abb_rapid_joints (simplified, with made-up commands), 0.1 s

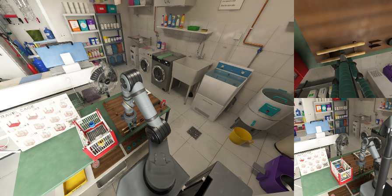R joints 38 -42 36 134 -3 12 -30, 457 -77 28, 0 0 -100, 50 -86 0, 30. Torso joints 797. Base. Camera 6 117 798, 59 -47 -66, -62 -78 0
MoveAbsJ [37.9,-41.8,35.9,133.5,-2.9,12.3,-29.6], v10, fine, tool0;
g_MoveTo 29.9;
Set_torso [796.5];
Set_base [0.0,0.0,0.0];

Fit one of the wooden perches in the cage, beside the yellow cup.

g_MoveTo 0.0;
Set_base [0.0,-0.1,0.0];
